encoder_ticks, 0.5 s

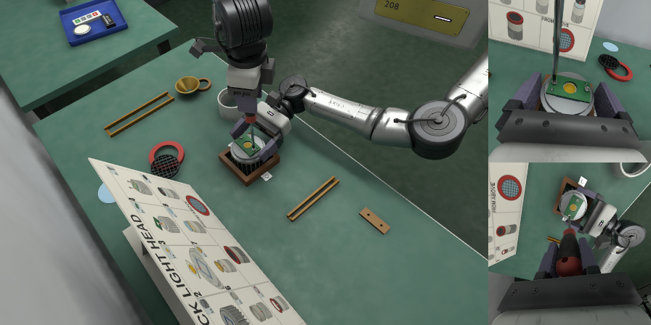R joints 108 35 -101 92 105 -90 -56, 560 -175 1065, 0 -1 -100, -93 -36 0, 32. L joints 66 -7 -98 83 -9 -82 -85, 547 -197 889, 95 -17 -26, -18 -98 0, 87. Torso joints 281. Base. Camera 940 120 1537, -43 -37 -82, -57 82 -7
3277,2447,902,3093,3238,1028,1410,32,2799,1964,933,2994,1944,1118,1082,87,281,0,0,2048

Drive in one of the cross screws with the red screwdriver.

3244,2452,945,3098,3209,1005,818,0,2799,1964,933,2994,1944,1118,1082,77,281,0,0,2048
